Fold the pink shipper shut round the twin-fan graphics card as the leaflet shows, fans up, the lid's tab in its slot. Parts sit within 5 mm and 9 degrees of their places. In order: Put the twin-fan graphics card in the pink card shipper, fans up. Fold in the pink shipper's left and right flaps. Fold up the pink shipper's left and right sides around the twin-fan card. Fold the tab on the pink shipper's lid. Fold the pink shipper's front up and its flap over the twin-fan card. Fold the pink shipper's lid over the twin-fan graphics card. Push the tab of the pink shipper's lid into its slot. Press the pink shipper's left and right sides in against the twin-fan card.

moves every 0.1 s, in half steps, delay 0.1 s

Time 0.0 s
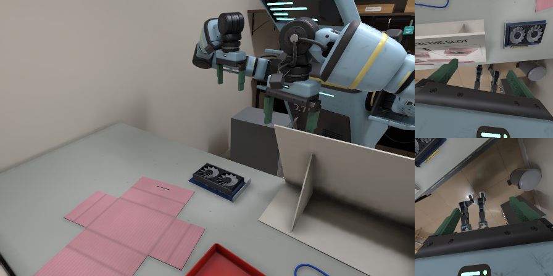C529 R518567477500600501441500581110e492547540 L545569385500600500441500580110e611540355

hold
R500494500e503490503 L500494500e496506498
R502480501e504476506 L500480500e488510501
R502464501499500502500e505464504 L502464501499500502500e483506503
R500452500e505456503 L502450501e484492506
R500442500e508448502 L502440501e490468508
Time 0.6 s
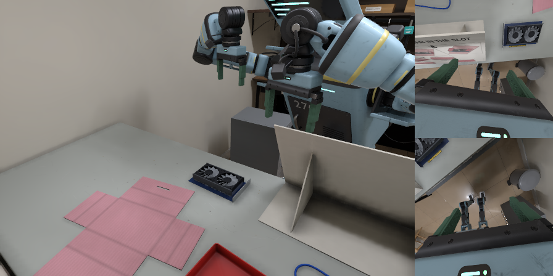C529 R518561477499600500441499581110e493542541 L545562385499600500441499580110e609541355

R501448503500500500500e508454502 L500448500e496458509
R502460501e507462503 L500460500e502460505
R500472500e505470503 L500472500e502470505
R498472499e505470503 L500472500e502472505
R500470500e505470503 L500470500e504470506
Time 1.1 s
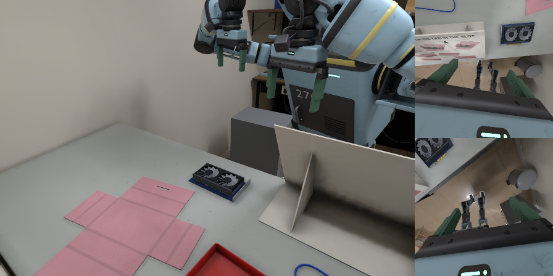C529 R518549478499600500441500581110e495531541 L545550385499600500441499580110e608532358

R500470500e505468503 L500472500e503470508
R498482499e507470508 L498482499e506470507
R497498497501500498500e505484509 L496500498501500498500
hold
hold
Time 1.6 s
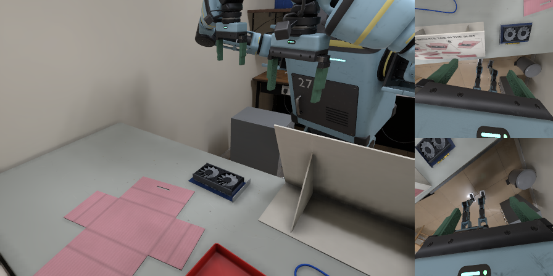C529 R518544477500600500441500581110e497523542 L545546385500600500440500580110e609524359

hold
hold
hold
Le509478500
Le518462499
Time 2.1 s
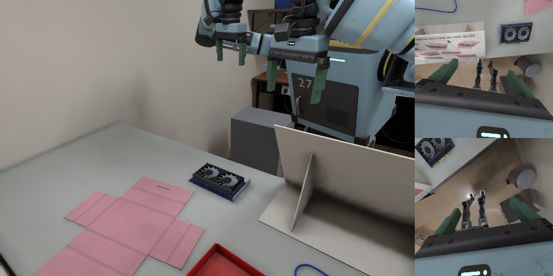C529 R518544477500600500441500581110e497523542 L545546385500600500441500580110e609525359

Le522452501
Re500500500 Le522448506
L502500501e521452507
Le517452510
Le516452514
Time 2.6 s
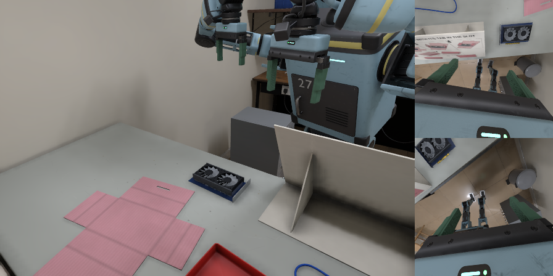C529 R518544477500600500441500581110e496524542 L545547385500600500440500580110e615512360

Le518446517
Le513454519
Le511452523
Le512452526
L500500500500500500500e509454528
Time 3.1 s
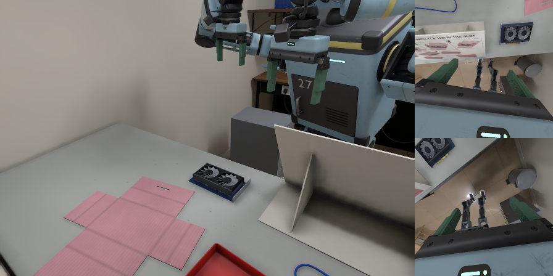C529 R518544477500600500441500581110e496524542 L545546385499600500441500580110e619499365

Le506456529
Le505456533
Le504464529
L500500500
hold
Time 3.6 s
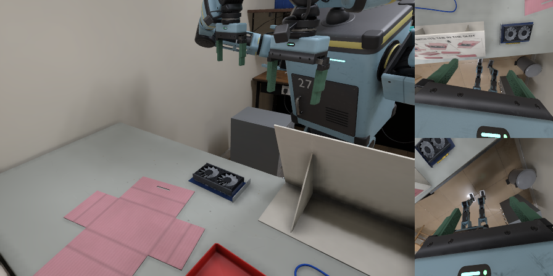C529 R518544477500600500441500581110e496524542 L545546385500600500441500580110e621488373

hold
R493526468500516500492e502486492 L495500497500498500460
R485550438500532500500e504470478 L489500495500496500460
R480560425500538500500e504468467 L485500493500496500460e486514496
R480560425499538502500e500484456 L487500494500498500460e486518491
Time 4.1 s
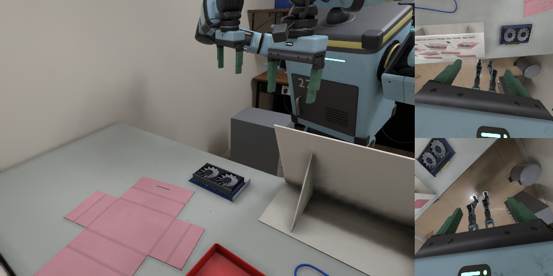C529 R516551469501600501454499589102e497521540 L543546384499600500439500579088e620488373

R481560427499538502500e497506446 L487502494500498500460e486518491
R482560425497536501500e496516441 L487498494500496500460e486512496
R482562425497536501500 L486502496500496500460e486514496
R482560425499538502500 L486500496500496500462e488512497
R482560425499538502500 L487500494e487510500
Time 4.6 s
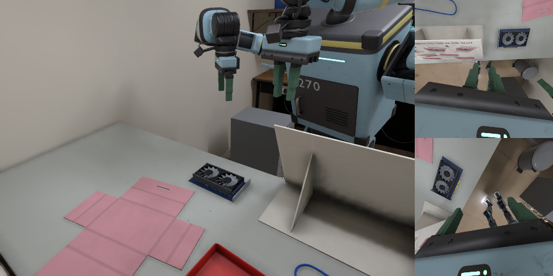C529 R511568448500600501487499599102e496521525 L540546383500600500437500578016e616492372

R482560424497538501500 L487500494500498500500
R482562425497538501500 L487502494500496500500
R482558425497536501500 L486498496
R482560424499536502500 L487500494500496500500
R482562424499538502500 L487502494
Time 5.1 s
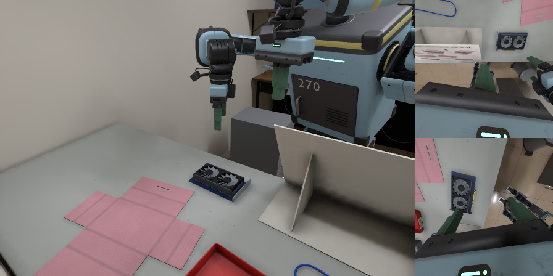C529 R506584428500600501522499597102e499528507 L536546381500600500435500576000e613494372

R482560425497538501500 L487500494500496500500
R482560425497536501500 L488500497498496499500
R484562431499536502500 L488500497498496499500
R487566439497534501500 L487502494500496500500
R491576458497520501500 L486500491
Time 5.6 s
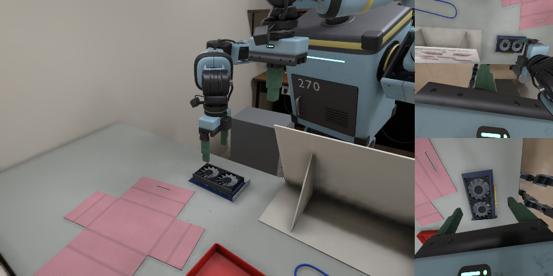C529 R502601409501600501555499584102e507538486 L533546380500600500432500573000e609495374

R496580480 L487500494500498500500
R498552495
R498516499499500502500 L497500501
hold
hold
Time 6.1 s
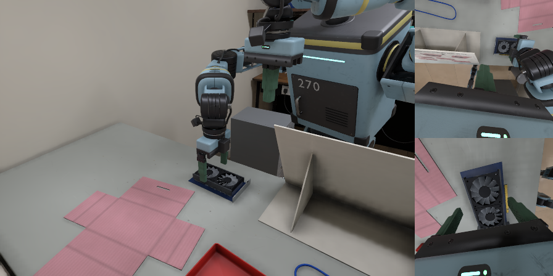C529 R501614405500600500559500581102e512546480 L531546379500600500431500572000e607496375

hold
hold
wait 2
R512514503500502500500
R520528505500504500500
R514538504
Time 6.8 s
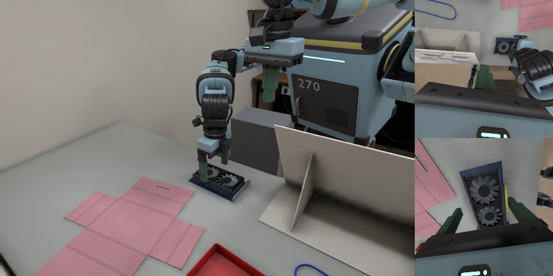C529 R502615405500600500560500580102e511547480 L531546379500600500431500572000e607496375

R504538500
R501526498
hold
R500500500
R499500502500500500460
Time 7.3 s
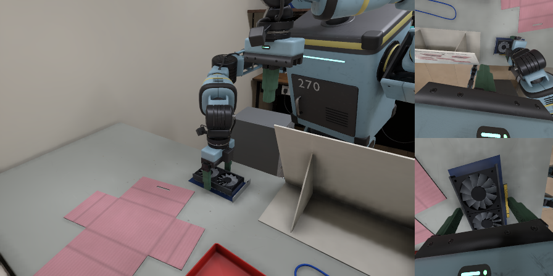C529 R504622405500600500561500579102e512551480 L531546379500600500431500572000e607496375

R499500502500500500460
R500500500500500500460
R501500498500500500460
R500500500500500500490
R500500500500500500490
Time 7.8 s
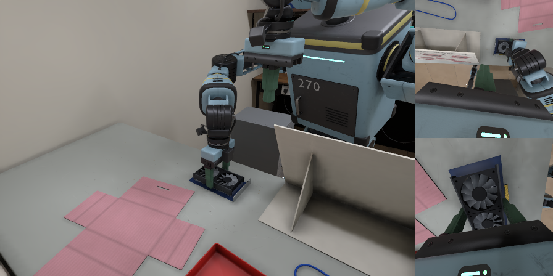C529 R504622405500600500561500579077e512551480 L531546379500600500431500572000e607496375

R500500500500500500490
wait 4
R500476500
R497454501
R483444508498506499500
R467452518500514500500
R447464528500520500500
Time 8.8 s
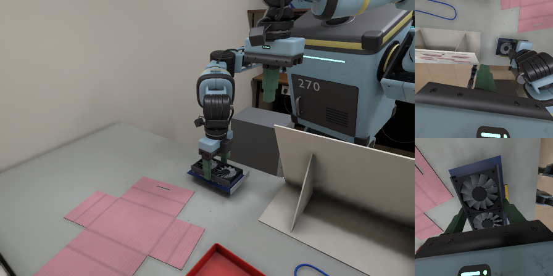C529 R501614407500600500563500577077e510547482 L531546379500600500431500572000e607496375

R440478530500520500500
R459490521500514500500
hold
hold
hold
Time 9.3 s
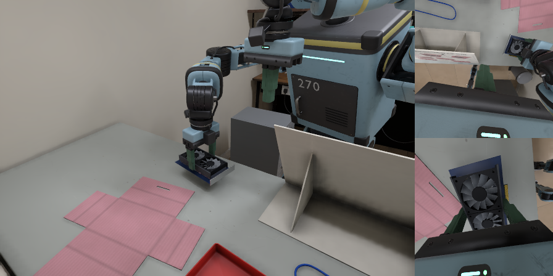C529 R492610411500600500572500569077e507544486 L531546379500600500431500572000e607496375

hold
B503498502
B507493506
B512488510
B517484514
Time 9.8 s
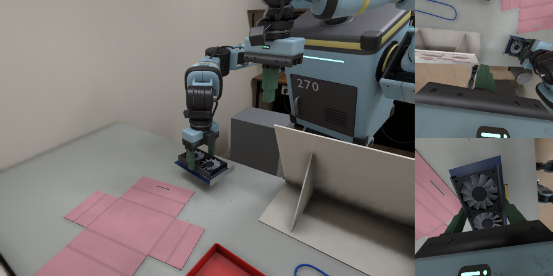C529 R491610410499600500571500570077e505544485 L530546378500600500430500571000e606496375

B521480518
B525476521
B529473524
B533470527
B535468529
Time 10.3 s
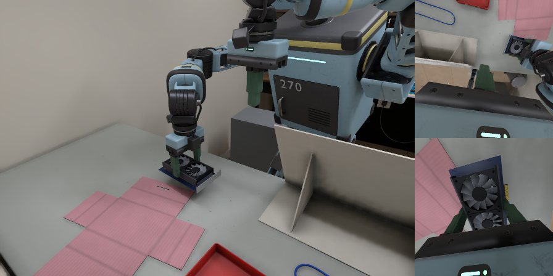C529 R479610402500600500565500576077e489544479 L520546373500600500425500566000e598496376

B537466530
B538465531
B539464532
B539464532
B538465532
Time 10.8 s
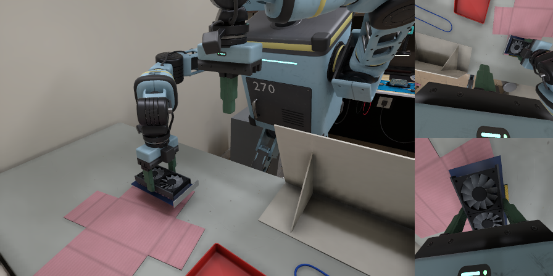C529 R461610387500600500556500583077e463544465 L506546364500600500417500556000e583496376

B536467530
B534468529
B532471526
B529474524
B525477521
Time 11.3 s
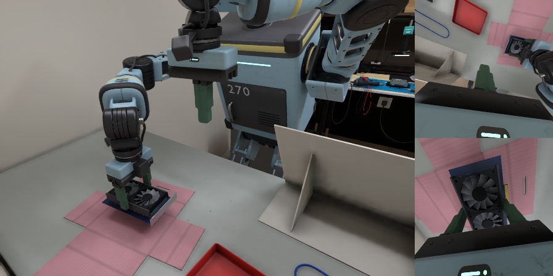C529 R447610372500600500547500589077e440544449 L494546354500600500412500547000e569496374

B520480517
B516485513
B511489509
B506494505
hold
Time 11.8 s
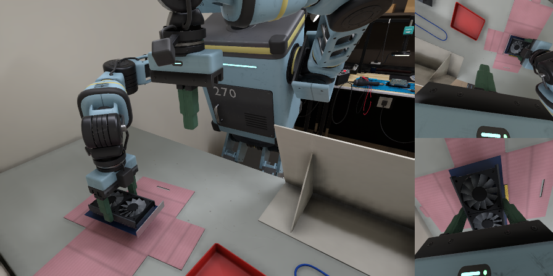C529 R441610364500600500542500591077e429544440 L489546348501600500409500542000e562496373

hold
hold
hold
R497498500
hold
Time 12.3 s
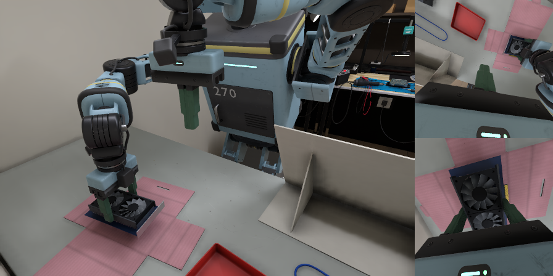C529 R441610364500600500542500591077e428544440 L489546348500600500409500542000e562496372

hold
hold
hold
Le497482514
Le491468525
Le489466529
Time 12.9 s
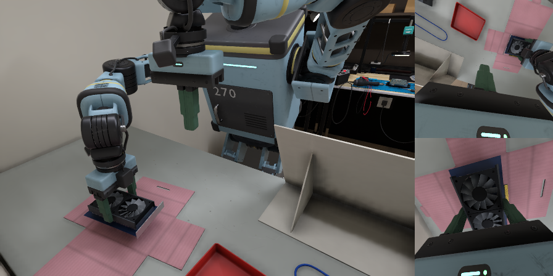C529 R441610364500600500542500591077e428544440 L489546348500600500409500542000e561495374

Le488470528
Le487472529
L500500500e485474531
Le482476531
Le484480527
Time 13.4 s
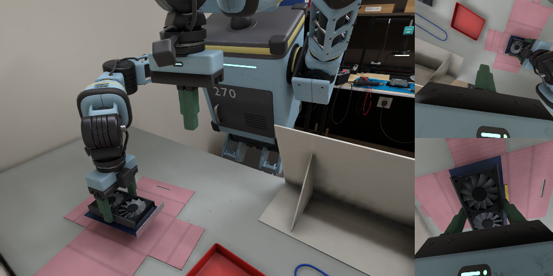C529 R441610364500600500542500591077e428544440 L489547348500600500409500542000e558486382

hold
hold
hold
hold
hold
R506514503 L503542500e509518478
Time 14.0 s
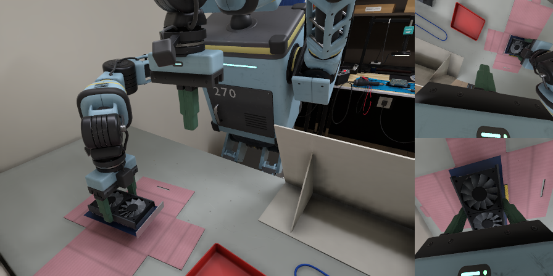C529 R441610364500600500542500591077e428544440 L489546348500600500409500542000e556484385

R511532506 L504584499e519540454
R513540505500502500500 L506600497e521554444
R508532503 L504594496e520560445
R506528503 L504596499e514566448
R503522503 L504598502e514572451
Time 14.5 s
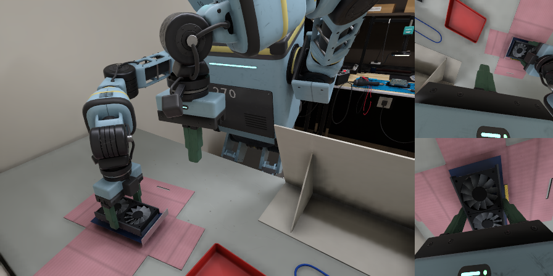C529 R443618365499600500543500590077e428548440 L490566348501600500409500542000e560495374

R501510501 L504596499e511578454
R500504500500500500523 L504598499
L504598499e498562474
Re500504500 L504590499e499560479
L501554499
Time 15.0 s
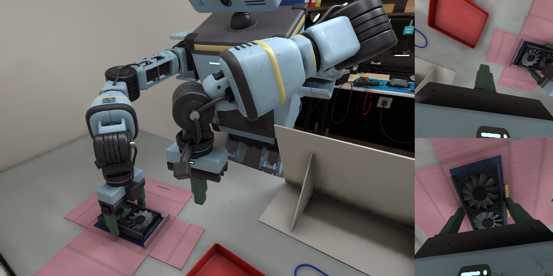C529 R444621366499600500543500591099e429550440 L491593347501600500409501542000e562514363

L500518500
hold
hold
hold
hold
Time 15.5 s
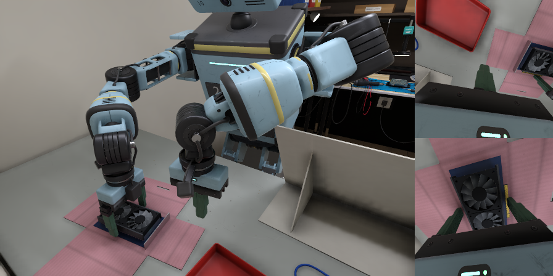C529 R444621366500600500543500590100e429550440 L491600347501600500409500542000e561519362

Le494480508
Le486468514
Le481460521
R500500500e499500501 Le475460524
Re500498497 Le468454530
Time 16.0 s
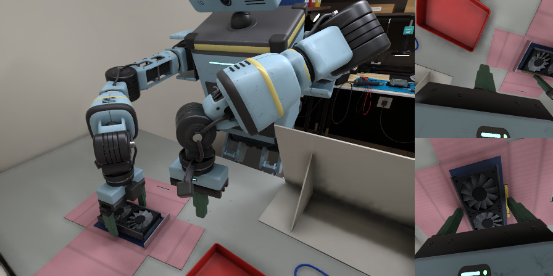C529 R444621366500600500543500590100e429550440 L491601347500600500409500542000e559514364

Le472460529
Le481474521
hold
hold
hold
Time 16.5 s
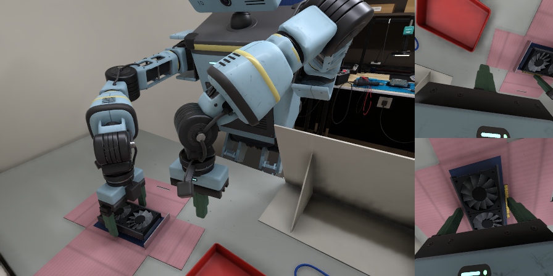C529 R444621366499600500543500590100e429550440 L491600347500600500409500542000e553506370

L500500500
hold
R499488501
R496462504
R494450506500494500500
R494466506500478500500
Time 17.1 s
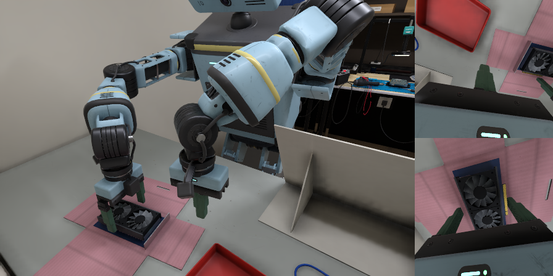C529 R443616366499600500542500591100e428548440 L491600347500600500409500542000e553506370

R494488506503468500500
R491496508503464500500
R491498508500464500500
R491498508500464500500
R491500508501464501500
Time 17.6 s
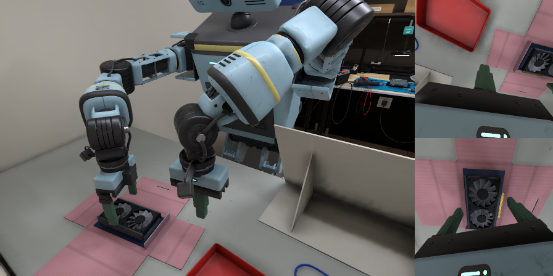C529 R441613368500600500512500599100e425545442 L491600347500600500409500542000e553506370

R490500510501464501500
R488500511500464500500
R490500510500464500500
R490500510501466499500
R490500510503466500500
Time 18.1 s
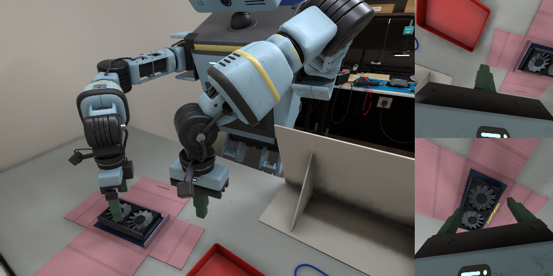C529 R438613371499600500478500598100e422545445 L491600347500600500409500542000e553506370

R490500510501464501500
R490500510500464500500
R490500510500466500500
R490500510500466500500
R490500510501464501500
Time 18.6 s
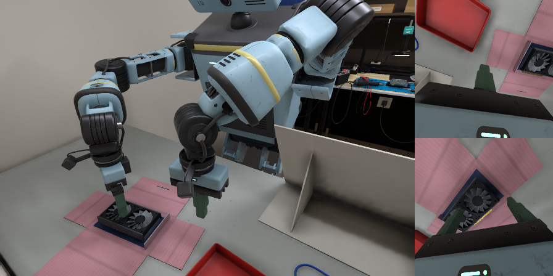C529 R436613373500600500447500585100e419545448 L491600347500600500409500542000e553506370

R489500508501464501500
R489500508501464499500
R489500508501464499500
R490502510501466501500
R490502510501466501500
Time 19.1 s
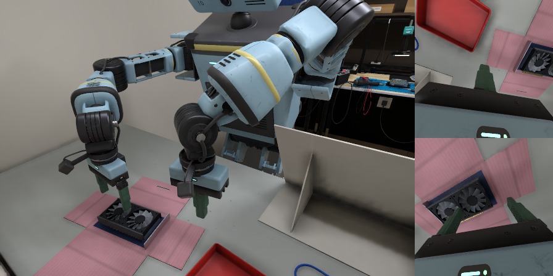C529 R432613376500600500421500561100e416545450 L491600347500600500409500542000e553506370

R480500514500468500460 L500510500
R461500523500476500460 L501534499e502530484
R438502534500486500460 L501556499e508548476
R420504541500494500460 L501564499e509558472
R410504545500500500460e465496550 L500562500e509562472
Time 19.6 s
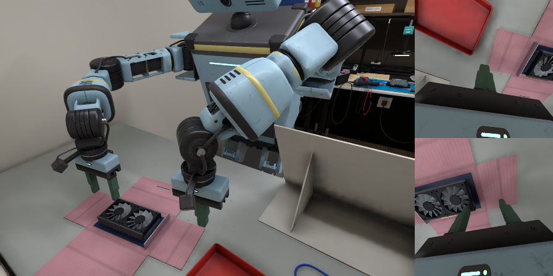C529 R421613382500600499409500542058e411545456 L492609347500600500409500542000e553512367

R407504545501500499460 L501560499500500503500e513562476
R414514538500500500463 L500550497e509552483
R440548530 L503540500e506540489
R463558516 L499522499e503524494
R483548508 L500518500e502520496
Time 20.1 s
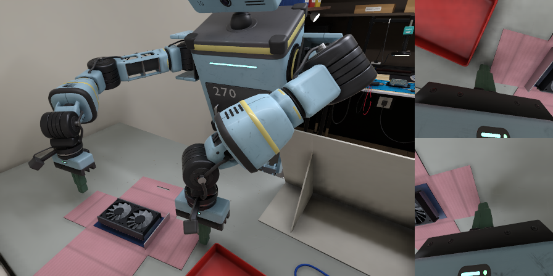C529 R401620392500600500409500542000e404547467 L492622347500600500409499542000e556527362

R496530501 L500514500e502518496
R501514499 L500508500e503512497
hold
hold
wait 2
R503502494 L499504501
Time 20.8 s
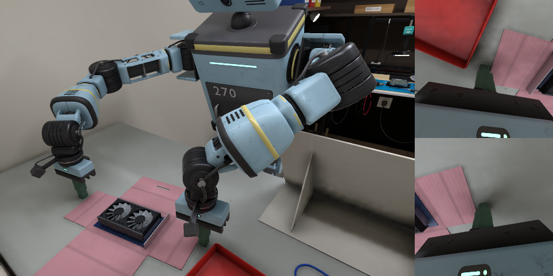C529 R399625392500600499409500542000e404550467 L492624347499600500409499542000e556530361

R506500489 L494500503e499508499
R510500485 L489500505e499512499
R513498488 L489500505e499514499
R510496493 L493496504e501510499
R504492499 L496492501e506508497
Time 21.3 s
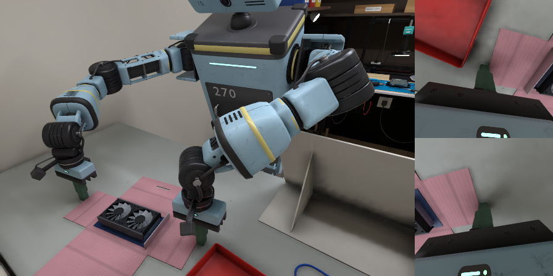C529 R401625390500600500409500542000e405550465 L490624347500600500409500542000e556532361

R506488497 L494488503e506504497
R506486497 L493486504e504502499
R509484497 L491482505e503496500
R511482495 L489482505
R516482493 L486482508
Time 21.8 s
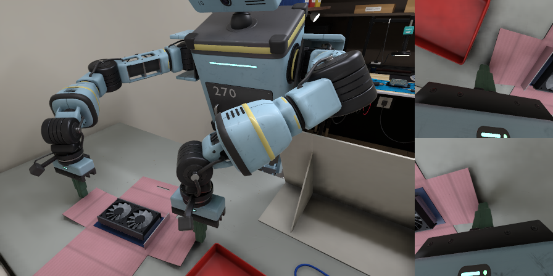C529 R401621390499600500410499543000e405549465 L490620348500600500409501542000e558532360

R517482492 L483482508
R520484492 L481482509
R521488491 L480486511
R523492489 L476490512
R527498488 L474496514
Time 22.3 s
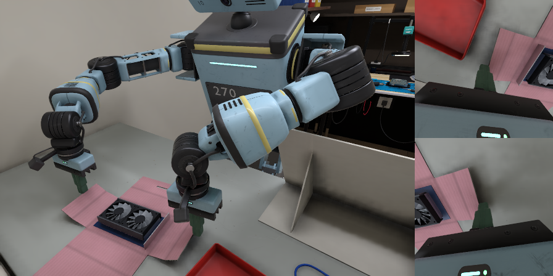C529 R403617390498600500410498543000e405546465 L488616348501600499409501541000e557531361

R527502488 L476502512
R523504489 L479506512501502501500
R524508488 L477508511
R524510488 L477506511
R523506489 L477504511
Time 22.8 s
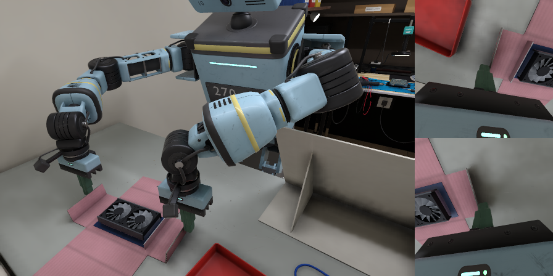C529 R409617387499600500409500542000e406547463 L482616351501600500409500542000e553531362

R524506491 L476508512
R526510489 L476512512
R524514488 L476514512
R523516489 L477516511
R521516491 L479516512
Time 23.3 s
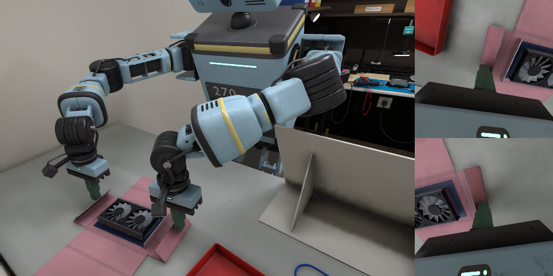C529 R415619384500600500409500542000e409548460 L476618354500600500409500542000e547534364

R513512493 L486510508
R506504497
R501500499
hold
Le496496501
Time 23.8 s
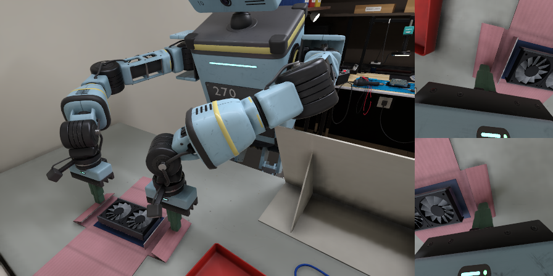C529 R417621383500600500409500542000e410549458 L474620355500600500409500542000e545536365

L499502501e490480507
L499502501e484468512
Le480464517
Le477464519
Le476468521
